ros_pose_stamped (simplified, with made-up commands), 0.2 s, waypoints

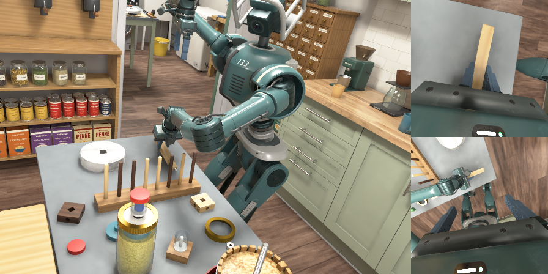R 316 -83 1211, 0 0 -100, 0 -100 0, 110. L 353 -33 835, 5 -46 -89, -99 -12 1, 23. Base. Camera 637 1122 1518, -33 -82 -46, -94 29 16
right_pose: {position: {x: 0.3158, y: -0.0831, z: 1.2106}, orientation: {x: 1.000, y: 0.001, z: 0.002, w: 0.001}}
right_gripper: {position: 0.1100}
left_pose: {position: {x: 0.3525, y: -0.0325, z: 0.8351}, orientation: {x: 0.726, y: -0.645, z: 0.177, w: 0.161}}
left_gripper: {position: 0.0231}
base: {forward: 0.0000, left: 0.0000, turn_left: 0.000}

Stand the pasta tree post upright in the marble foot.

right_pose: {position: {x: 0.3156, y: -0.0831, z: 1.2107}, orientation: {x: 1.000, y: 0.001, z: 0.002, w: 0.001}}
left_pose: {position: {x: 0.3515, y: -0.0331, z: 0.8621}, orientation: {x: 0.734, y: -0.630, z: 0.177, w: 0.181}}
left_gripper: {position: 0.0005}
base: {forward: -0.0001, left: -0.0001, turn_left: 0.000}
